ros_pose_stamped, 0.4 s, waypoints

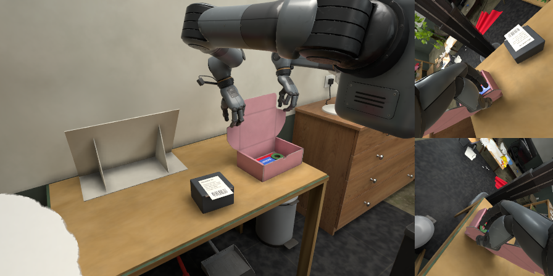R 622 -193 229, 24 18 -95, -96 -9 -26, 25, tips 17 27 123, 25 68 124, 6 68 124, -13 41 66. L 581 116 232, 29 -11 -95, 95 17 27, 25, tips 17 -26 124, 25 -67 124, 6 -67 125, -13 -41 66. Base. Camera -235 615 592, 82 -40 -41, -45 -89 -3
right_pose: {position: {x: 0.6217, y: -0.1930, z: 0.2287}, orientation: {x: -0.737, y: 0.659, z: -0.031, w: 0.150}}
right_gripper: {position: 0.0246}
right_thumb: {thumb_x: 0.0169, thumb_y: 0.0268, thumb_z: 0.1231}
right_index: {index_x: 0.0254, index_y: 0.0679, index_z: 0.1241}
right_middle: {middle_x: 0.0056, middle_y: 0.0679, middle_z: 0.1241}
right_ring: {ring_x: -0.0131, ring_y: 0.0406, ring_z: 0.0665}
left_pose: {position: {x: 0.5812, y: 0.1165, z: 0.2324}, orientation: {x: 0.641, y: 0.751, z: 0.055, w: 0.149}}
left_gripper: {position: 0.0248}
left_thumb: {thumb_x: 0.0169, thumb_y: -0.0261, thumb_z: 0.1236}
left_index: {index_x: 0.0254, index_y: -0.0674, index_z: 0.1245}
left_middle: {middle_x: 0.0056, middle_y: -0.0672, middle_z: 0.1247}
left_ring: {ring_x: -0.0131, ring_y: -0.0405, ring_z: 0.0664}
base: {forward: 0.0000, left: 0.0000, turn_left: 0.000}

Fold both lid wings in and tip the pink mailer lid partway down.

right_pose: {position: {x: 0.6186, y: -0.1859, z: 0.1992}, orientation: {x: -0.740, y: 0.654, z: -0.035, w: 0.152}}
right_gripper: {position: 0.0232}
right_thumb: {thumb_x: 0.0168, thumb_y: 0.0280, thumb_z: 0.1233}
right_index: {index_x: 0.0254, index_y: 0.0670, index_z: 0.1243}
right_middle: {middle_x: 0.0056, middle_y: 0.0659, middle_z: 0.1243}
right_ring: {ring_x: -0.0131, ring_y: 0.0396, ring_z: 0.0665}
left_pose: {position: {x: 0.5764, y: 0.1077, z: 0.2031}, orientation: {x: 0.640, y: 0.750, z: 0.058, w: 0.154}}
left_gripper: {position: 0.0177}
left_thumb: {thumb_x: 0.0169, thumb_y: -0.0293, thumb_z: 0.1231}
left_index: {index_x: 0.0254, index_y: -0.0652, index_z: 0.1245}
left_middle: {middle_x: 0.0056, middle_y: -0.0650, middle_z: 0.1241}
left_ring: {ring_x: -0.0133, ring_y: -0.0406, ring_z: 0.0657}
